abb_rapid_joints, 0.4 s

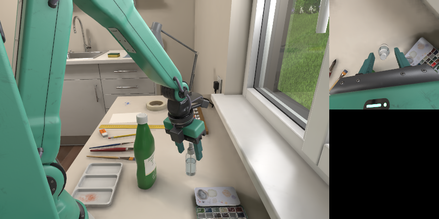R joints 3 12 129 24 172, 391 -22 85, 26 -1 -97, 9 -100 4, 56. Camera -31 -376 461, 62 68 -39, 73 -69 -4
MoveAbsJ [3.3,12.3,129.2,23.7,171.5], vmax, fine, tool0;
g_MoveTo 56.1;

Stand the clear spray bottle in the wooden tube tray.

MoveAbsJ [3.2,18.4,128.5,18.3,171.6], vmax, fine, tool0;
g_MoveTo 52.1;
